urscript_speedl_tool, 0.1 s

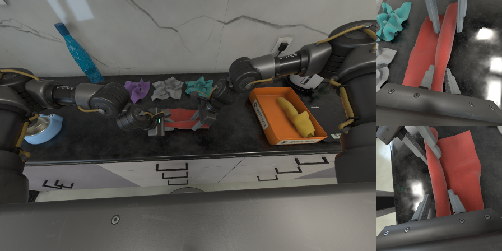R 28 482 337, -50 87 -3, -6 0 100, 45. L -83 489 332, 47 78 40, 5 43 -90, 26. Base. Head -3 56. Camera 521, 0 83 56, 100 0 0

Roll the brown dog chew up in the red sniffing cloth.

speedl(in_tool([0.000, -0.005, 0.011, -0.49, 0.00, -0.29]), a=5) # right
rq_move(151) # right
speedl(in_tool([0.000, 0.000, 0.000, 0.00, 0.00, 0.00]), a=5) # left
rq_move(203) # left
set_base([0.000, 0.000, 0.00])
set_head([0.00, 0.00])
